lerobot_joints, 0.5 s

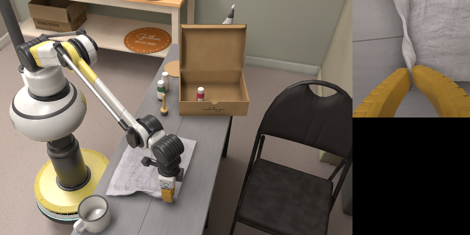R joints 72 65 115 0 91 147, 256 -716 21, -1 1 -100, 64 77 0, 2. Torso joints 101. Camera -33 -1304 1054, 34 63 -70, 88 -48 0
{"j1.pos": 72.4, "j2.pos": 65.2, "j3.pos": 114.8, "j4.pos": -0.2, "j5.pos": 90.6, "j6.pos": 147.1, "grip.pos": 1, "t1.pos": 101.3}

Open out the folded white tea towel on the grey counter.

{"j1.pos": 72.6, "j2.pos": 67.1, "j3.pos": 114.7, "j4.pos": -0.2, "j5.pos": 90.0, "j6.pos": 150.4, "grip.pos": 2, "t1.pos": 101.4}
